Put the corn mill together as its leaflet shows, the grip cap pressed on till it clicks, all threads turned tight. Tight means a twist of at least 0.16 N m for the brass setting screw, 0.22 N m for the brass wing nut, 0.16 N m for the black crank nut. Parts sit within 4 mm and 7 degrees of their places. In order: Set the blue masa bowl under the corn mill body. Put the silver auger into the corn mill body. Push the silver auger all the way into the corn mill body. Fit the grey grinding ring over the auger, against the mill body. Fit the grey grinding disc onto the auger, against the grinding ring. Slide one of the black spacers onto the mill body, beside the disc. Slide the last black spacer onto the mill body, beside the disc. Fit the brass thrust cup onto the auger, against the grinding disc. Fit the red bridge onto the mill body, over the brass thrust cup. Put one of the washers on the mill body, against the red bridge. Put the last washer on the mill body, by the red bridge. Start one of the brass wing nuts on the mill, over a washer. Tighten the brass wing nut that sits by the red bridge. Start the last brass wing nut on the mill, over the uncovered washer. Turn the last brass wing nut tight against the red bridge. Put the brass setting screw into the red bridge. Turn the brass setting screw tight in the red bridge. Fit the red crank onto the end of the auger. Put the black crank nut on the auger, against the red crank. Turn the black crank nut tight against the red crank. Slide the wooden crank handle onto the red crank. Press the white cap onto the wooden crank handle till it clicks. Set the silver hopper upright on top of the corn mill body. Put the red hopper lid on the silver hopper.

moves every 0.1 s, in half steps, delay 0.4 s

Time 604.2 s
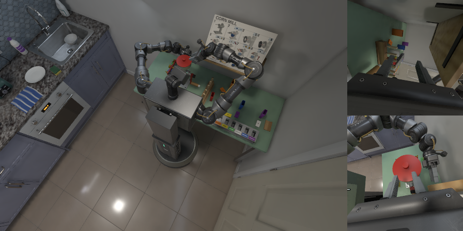C568 R518777474438571533548501588036e603724402 L535824502583525450517404480059e416793513

done
